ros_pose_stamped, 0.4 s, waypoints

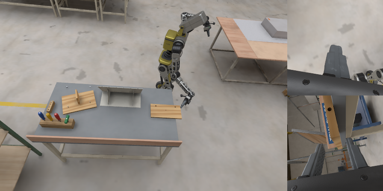R 297 -614 12, -35 -94 -3, 1 3 -100, 40. L 367 396 310, 54 -20 -82, -34 -94 0, 0. Base. Camera 103 -1714 1437, -13 59 -79, 94 34 10
right_pose: {position: {x: 0.2967, y: -0.6144, z: 0.0123}, orientation: {x: -0.125, y: -0.706, z: 0.685, w: 0.124}}
right_gripper: {position: 0.0404}
left_pose: {position: {x: 0.3667, y: 0.3963, z: 0.3099}, orientation: {x: 0.939, y: -0.167, z: 0.295, w: 0.052}}
left_gripper: {position: 0.0000}
base: {forward: 0.0000, left: 0.0000, turn_left: 0.000}

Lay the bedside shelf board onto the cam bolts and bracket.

right_pose: {position: {x: 0.2701, y: -0.6637, z: 0.0078}, orientation: {x: -0.157, y: -0.688, z: 0.691, w: 0.157}}
left_pose: {position: {x: 0.3666, y: 0.3964, z: 0.3099}, orientation: {x: 0.939, y: -0.167, z: 0.295, w: 0.052}}
left_gripper: {position: 0.0001}
